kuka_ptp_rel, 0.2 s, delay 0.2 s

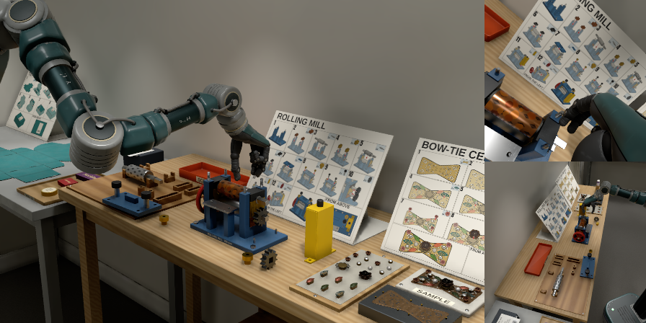R joints -43 33 63 103 53 -66 -1, 200 -626 181, -5 2 -100, 79 -61 -5, 47, tips 15 16 125, 23 80 126, 6 78 125, -10 40 65, -22 39 59. Torso joints 893. Base. Camera -1207 -813 648, 95 13 -29, 14 -99 0

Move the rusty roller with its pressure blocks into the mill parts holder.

PTP_REL {A1 2.35, A2 0.44, A3 -4.23, A4 -0.04, A5 -3.22, A6 0.59, A7 2.86}
GRIP(51.1)
